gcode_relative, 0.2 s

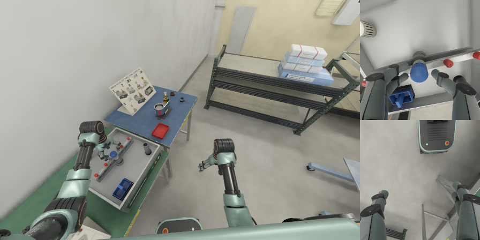R 396 -214 954, 0 0 -100, 0 100 0, 126, tips 0 -75 146, 12 74 147, -12 74 147. L 507 370 988, -1 0 -100, 70 -72 0, 46, tips 0 32 145, 12 -31 147, -12 -31 147. Base. Camera 133 -5 1661, 67 -5 -74, -7 -100 0

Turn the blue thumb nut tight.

T2 G91 G1 X-0.1 Y0.1 Z-0.5 A0.0 B0.0 C0.0 S35.8
T2 M100 (thumb) 0.0 -8.1 0.0
T2 M100 (index) 0.0 8.6 0.1
T2 M100 (middle) 0.0 9.5 0.0
